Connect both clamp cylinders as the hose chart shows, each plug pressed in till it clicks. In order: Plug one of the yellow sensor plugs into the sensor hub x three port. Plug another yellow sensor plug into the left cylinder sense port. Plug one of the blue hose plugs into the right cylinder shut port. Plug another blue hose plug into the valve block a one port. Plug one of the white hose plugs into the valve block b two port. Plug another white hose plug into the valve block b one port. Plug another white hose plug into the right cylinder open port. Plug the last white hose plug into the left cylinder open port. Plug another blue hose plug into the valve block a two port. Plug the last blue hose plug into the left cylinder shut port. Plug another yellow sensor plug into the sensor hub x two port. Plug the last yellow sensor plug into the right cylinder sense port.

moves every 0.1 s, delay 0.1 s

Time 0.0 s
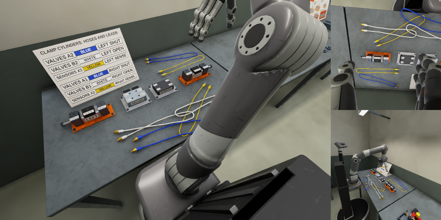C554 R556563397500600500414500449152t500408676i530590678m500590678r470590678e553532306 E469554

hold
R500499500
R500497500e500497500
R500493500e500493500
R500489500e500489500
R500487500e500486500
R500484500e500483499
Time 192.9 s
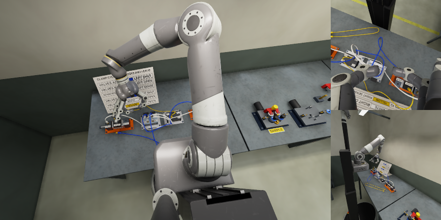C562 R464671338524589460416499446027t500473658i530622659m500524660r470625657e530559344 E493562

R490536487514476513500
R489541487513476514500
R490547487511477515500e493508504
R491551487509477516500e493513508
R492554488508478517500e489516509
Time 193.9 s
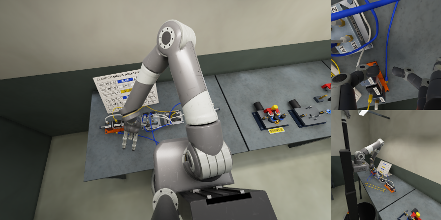C562 R453723325487599500483498401027t500473658i530622659m500524660r470625657e514572349 E493562

R500531499e491528510
R501521501e497522508
R501511502
R500504501500500500500
hold
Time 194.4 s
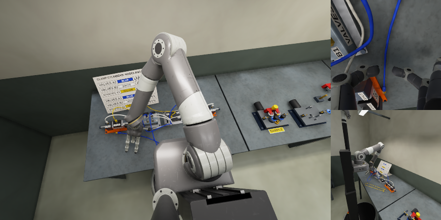C562 R453735325484599501485498401027t500473658i530622659m500524660r470625657e509583352 E493562

hold
hold
hold
R500508499
R499517498
R499518499
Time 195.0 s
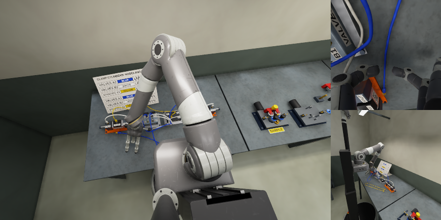C562 R453738325485599500485498401027t500473658i530622659m500524660r470625657e508585353 E493562

R500514501
R501510500
R500508499
R500507500
R500505500
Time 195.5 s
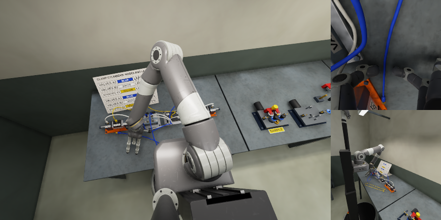C562 R452744324485599500485498401027t500473658i530622659m500524660r470625657e507592355 E493562

R500503500
Ri500502498
Ri500503498
Ri500503497
Rt500503501m500496501
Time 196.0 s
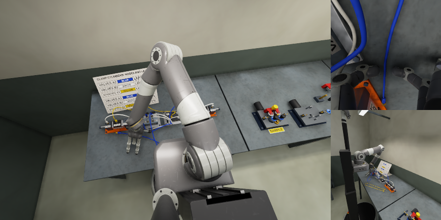C562 R452745325485599500485498401027t500474657i530623658m500524660r470625657e507593355 E493562

Rt500504501i500501499
Rm500495500
Rt500503500m500495500
Rt500503500m500495500
Rm500495500
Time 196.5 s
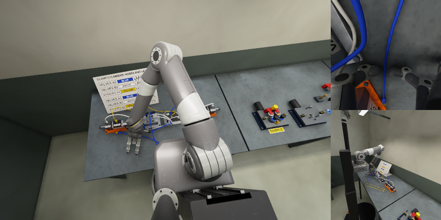C562 R452745325485599501485498401016t500478657i530625657m500518660r470625657e507593355 E493562

Rt500503500m500495500
Rt500503501m500496501
Rt500503501m500496501
Rt500503501m500496501
Rt500504500m500495500
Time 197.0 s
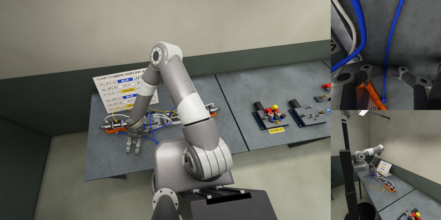C562 R452745325485599501485498401005t500482657i530625657m500511660r470625657e506593355 E493562

Rt500504500m500495500
Rt500504500m500495500
Rt500504500m500495500
Rt500501499i500499501m500497498
Rt500504498i500495504m500492496r500495504
Rt500507496i500493506m500488493r500493506
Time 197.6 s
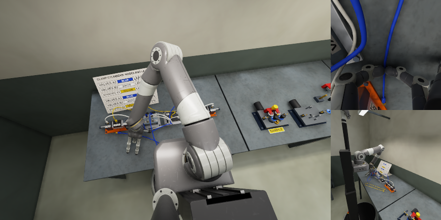C562 R452745325485599501485498401000t500485658i530625657m500508661r470625657e506593355 E493562

Ri500493506m500487492r500493506
Ri500492506r500492506
Rm500488493r500492506
Ri500492506r500492505
Ri500492506r500492505
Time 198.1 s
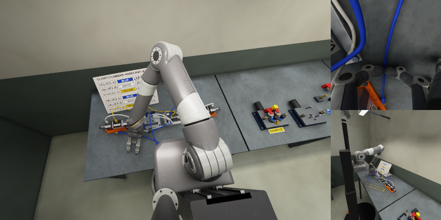C562 R452745324485599500485498401000t500485658i530620661m500507660r470615664e507593355 E493562

Rr500492505
R500500501r500492505
R500492501i500492506r500492505
R498480501t500508496r500492505
R493465499i500492505r500493504
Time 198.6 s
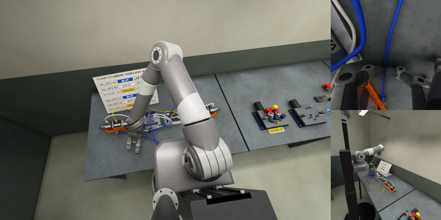C562 R452744325485599500485497401000t500485658i530615665m500507661r470603672e507592354 E493562

R488455495i500492505
R483454488t500507496i500492505r500498501e497461482
R480460480t500508496i500492505m500487492
R481473468500502500500i500492504
R484488458500503500500i500493503
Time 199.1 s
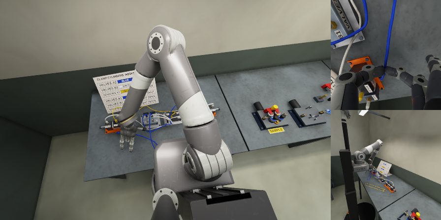C562 R446724321484599501485498401000t500486658i530604672m500507661r470597676e506573346 E493562

R493508458500504500500i500495502
R504526465500505500500i500496502
R516538478
R524542489499502500500
R525537493
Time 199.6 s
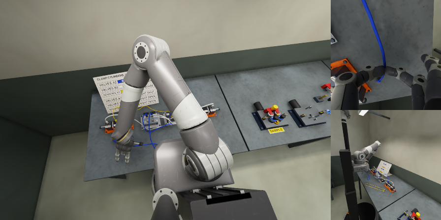C562 R444729301485599502478499403000t500486658i530595676m500507661r470597676e493581344 E493562

R523530494
R518521496
R513513497t500507496m500488493r500499500
R509508499m500487492
Rt500508496r500499500
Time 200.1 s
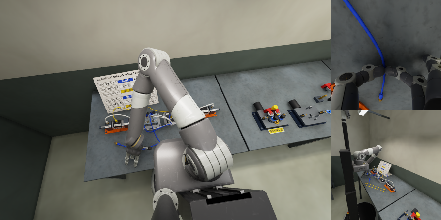C562 R454743298484599500476496403000t500486658i530599674m500507661r470596676e495596350 E493562

R502505500r500499500
hold
hold
hold
hold
hold
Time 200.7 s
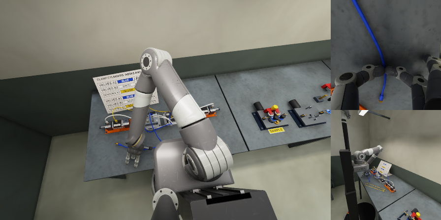C562 R455743298484599498476494403000t500486658i530600674m500507661r470595676e497597351 E493562

Rt500506496i500497501m500489493r500503499
Rt500499498i500508496m500500496r500514493
Rt500491500i500511494m500512499r500521487
Rt500488500i500520487m500516499r500523484
Rt500489501i500517488m500515501r500517487
Rt500494500i500513489r500511492
Ri500506495r500504497
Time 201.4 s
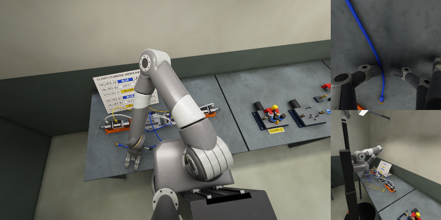C562 R455744298485599500477496403022t500476658i530620661m500521660r470619661e495598351 E493562

Rm500501500r500502499
R500499500501500500500
Ri500500499
hold
hold
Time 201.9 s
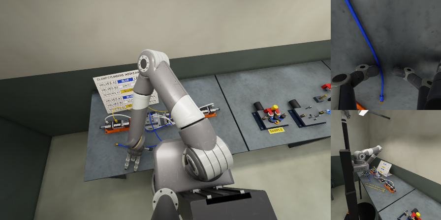C562 R455744298485599502477498403027t500474658i530625657m500524660r470625657e494598350 E493562

Ri500501500
hold
hold
hold
R500498500
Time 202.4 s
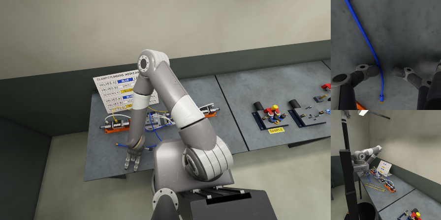C562 R455744298485599502477498403027t500474658i530626656m500524660r470625657e494598350 E493562

R500495500
R498491501
R493489502
R489489502
R487489503
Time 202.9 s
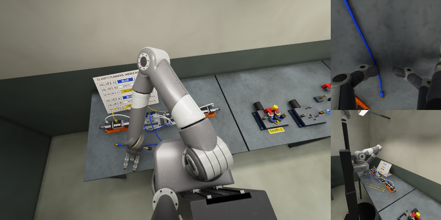C562 R454741298484599502477498403027t500474658i530624658m500524660r470625657e494594349 E493562

R488489503e500490496
R488489503
R485492503
R478496504
R473499506
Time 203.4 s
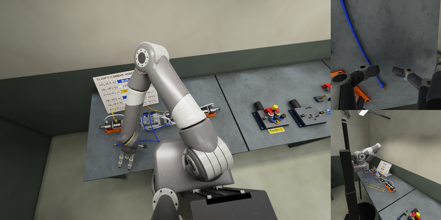C562 R446735300485599502477498403027t500474658i530624658m500524660r470625657e493588346 E493562

R472500507
R473500506
R473500506
R473500506
R473500506
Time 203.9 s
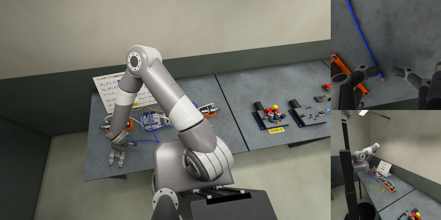C562 R431735304485599502477498403027t500474658i530624658m500524660r470625657e486587342 E493562

R479499505
R490499503
hold
hold
hold
